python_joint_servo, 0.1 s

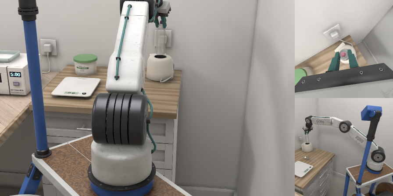R joints -46 53 41 -12 56 23, 896 601 260, 47 23 -85, 45 -89 0, 25. Camera -284 -786 665, 57 72 -39, 78 -62 1
arm.servo_j([-0.805, 0.933, 0.716, -0.213, 0.977, 0.405])
arm.gripper.move(0.025)

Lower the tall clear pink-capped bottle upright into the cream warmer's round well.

arm.servo_j([-0.804, 0.951, 0.687, -0.201, 0.982, 0.385])
arm.gripper.move(0.022)
